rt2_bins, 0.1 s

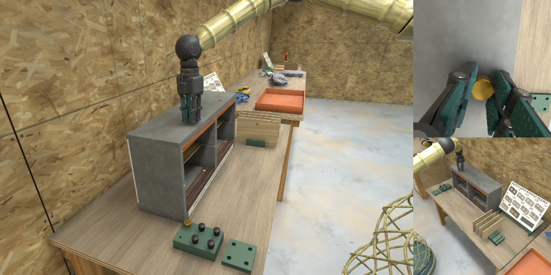R 889 -126 349, 0 0 -100, -89 45 0, 22. Base. Camera 700 654 632, 15 -90 -42, -99 -16 -1

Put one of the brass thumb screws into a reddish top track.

0 128 128 128 128 128 93 255 128 128 128
